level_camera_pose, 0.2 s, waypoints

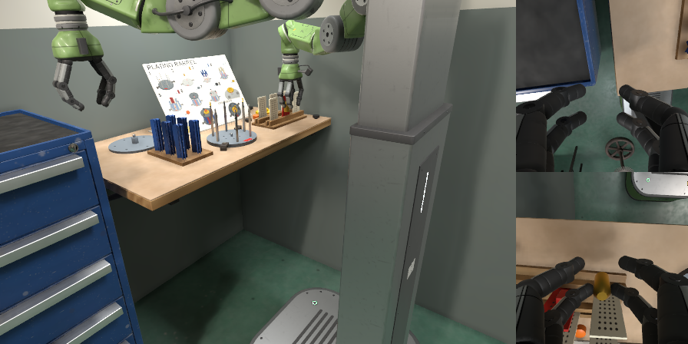R 115 280 1300, 0 100 0, -58 0 -82, 38, tips 18 -27 147, 18 27 146, -18 17 148, -18 -18 148. L -386 142 762, 0 100 0, 75 0 66, 37, tips 18 27 147, 18 -26 146, -18 -26 146, -18 26 146. Base. Camera 1179, -2 40 92, 100 4 0
R529570575500600500442500418038t500500500i500500500m500500500r500500500 L403535441500600500575500566037t500500500i500500500m500500500r500500500 B500500500

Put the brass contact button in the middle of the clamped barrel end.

R515559571500600500441500419038m500496499r500504499 L403536441500600500575500566037
